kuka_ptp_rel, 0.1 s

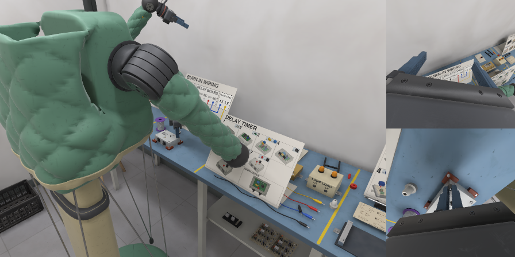R joints 38 15 -74 105 -139 99 120, 539 141 55, 0 0 -100, -66 -75 -1, 8. L joints 50 46 -18 128 -118 83 16, 728 245 656, 74 -45 -51, -56 -82 -9, 110. Torso joints 871. Base. Camera -373 -815 840, 65 59 -49, 67 -74 -1

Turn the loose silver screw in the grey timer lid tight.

R: PTP_REL {A1 -1.52, A2 -0.48, A3 1.66, A4 0.06, A5 -1.57, A6 0.81, A7 6.49}
R: GRIP(17.7)
